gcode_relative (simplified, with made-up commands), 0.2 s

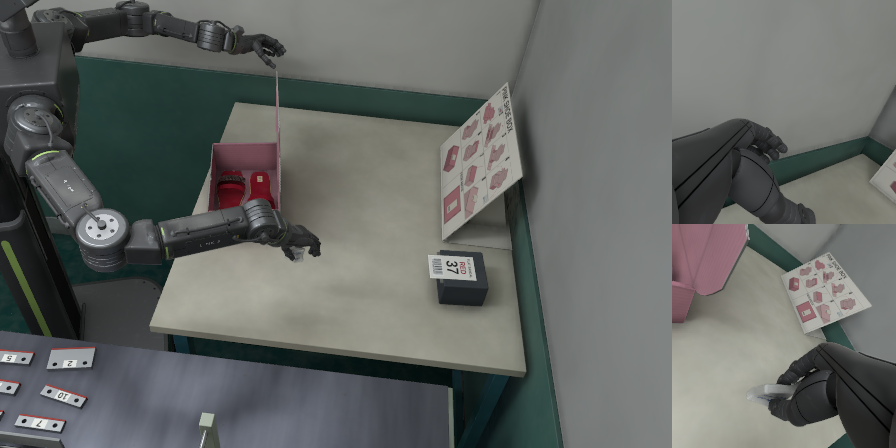R 585 -412 968, 1 -3 -100, 90 44 0, 17, tips 14 34 104, 18 48 105, 3 79 105, -11 79 102, -24 80 90. L 653 246 1084, 73 -38 -57, -50 -86 -7, 63, tips 13 -1 105, 18 -77 106, 4 -77 105, -10 -79 102, -23 -79 90. Base. Camera 403 -1350 2045, 20 67 -71, 97 -22 6

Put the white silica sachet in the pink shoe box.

T1 G91 G1 X-0.6 Y0.7 Z0.6 A0.0 B0.0 C0.0 S2.1
T2 G91 G1 X-0.3 Y0.8 Z0.0
M100 (base) -45.5 29.6 -2.2
